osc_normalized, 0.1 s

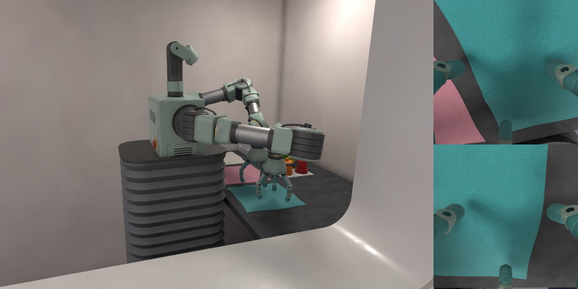R 362 -218 923, 0 0 -100, -53 -85 0, 102, tips 0 -59 146, 51 30 147, -51 29 147. L 367 -60 924, 0 0 -100, 16 -99 0, 102, tips 0 59 146, 51 -30 147, -51 -30 147. Base. Camera -227 -1183 1396, 33 91 -24, 94 -34 1

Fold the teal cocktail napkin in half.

[0.002, 0.004, 0.000, -0.005, 0.004, -0.090, -0.44, 0.000, 0.000, 0.000, 0.000, 0.000, 0.000, 0.000, 0.000, 0.000, 0.001, -0.007, 0.001, -0.001, 0.007, 0.028, -0.43, 0.000, 0.000, 0.000, 0.000, 0.000, 0.000, 0.000, 0.000, 0.000, 0.000, 0.000, 0.000]
